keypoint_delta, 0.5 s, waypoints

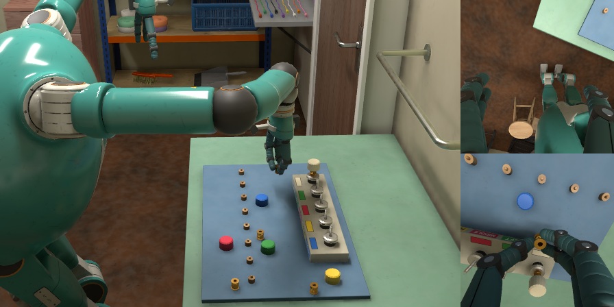R 118 783 1339, 0 100 0, -32 0 95, 6, tips 0 -11 145, 12 12 146, -12 12 146. L -224 567 1618, 0 100 0, 33 0 -94, 126, tips 0 75 145, 12 -74 147, -12 -74 147. Base. Camera 880, 0 49 87, 100 0 0

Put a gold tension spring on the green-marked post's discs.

R588482460492500504508500496t500505498i500496499m500495499 L499500500 B499500500
